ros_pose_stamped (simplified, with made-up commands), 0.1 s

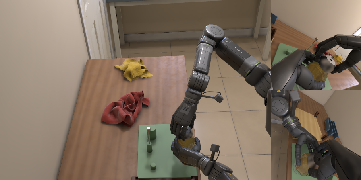R 438 -137 143, 0 0 -100, 74 68 0, 44, tips 16 17 124, 21 77 125, 4 75 125, -12 68 122, -27 85 110. L 438 -127 106, -20 -95 -25, -98 20 1, 66, tips 16 -8 125, 21 -86 125, 4 -92 126, -12 -89 122, -28 -85 109. Camera 711 711 1164, -7 -75 -66, -98 16 -8
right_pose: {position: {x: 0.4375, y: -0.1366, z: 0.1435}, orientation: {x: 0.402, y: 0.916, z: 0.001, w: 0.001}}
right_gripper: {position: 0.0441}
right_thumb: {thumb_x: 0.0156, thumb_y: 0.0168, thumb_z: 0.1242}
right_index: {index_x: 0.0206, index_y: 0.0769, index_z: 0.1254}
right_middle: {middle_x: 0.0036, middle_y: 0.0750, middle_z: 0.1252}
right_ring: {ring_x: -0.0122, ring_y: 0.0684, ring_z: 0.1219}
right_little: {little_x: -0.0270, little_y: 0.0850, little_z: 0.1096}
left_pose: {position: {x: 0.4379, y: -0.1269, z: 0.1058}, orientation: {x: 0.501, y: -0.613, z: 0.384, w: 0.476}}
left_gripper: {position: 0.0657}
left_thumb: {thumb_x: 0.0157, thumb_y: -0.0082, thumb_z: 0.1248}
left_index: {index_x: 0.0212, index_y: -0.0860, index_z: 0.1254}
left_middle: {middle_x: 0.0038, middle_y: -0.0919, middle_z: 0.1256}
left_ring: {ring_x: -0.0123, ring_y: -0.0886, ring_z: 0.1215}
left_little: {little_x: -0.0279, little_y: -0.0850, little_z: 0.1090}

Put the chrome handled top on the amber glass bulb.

right_pose: {position: {x: 0.4379, y: -0.1371, z: 0.1433}, orientation: {x: 0.525, y: 0.851, z: 0.001, w: 0.000}}
right_gripper: {position: 0.0291}
right_thumb: {thumb_x: 0.0181, thumb_y: 0.0500, thumb_z: 0.1142}
right_index: {index_x: 0.0203, index_y: 0.0550, index_z: 0.1204}
right_middle: {middle_x: 0.0045, middle_y: 0.0612, middle_z: 0.1213}
right_ring: {ring_x: -0.0123, ring_y: 0.0688, ring_z: 0.1219}
left_pose: {position: {x: 0.4380, y: -0.1264, z: 0.1055}, orientation: {x: 0.501, y: -0.613, z: 0.384, w: 0.475}}
left_gripper: {position: 0.0511}
left_thumb: {thumb_x: 0.0150, thumb_y: -0.0432, thumb_z: 0.1178}
left_index: {index_x: 0.0203, index_y: -0.0650, index_z: 0.1234}
left_middle: {middle_x: 0.0041, middle_y: -0.0789, middle_z: 0.1245}
left_ring: {ring_x: -0.0117, ring_y: -0.0826, ring_z: 0.1215}
left_little: {little_x: -0.0279, little_y: -0.0851, little_z: 0.1090}
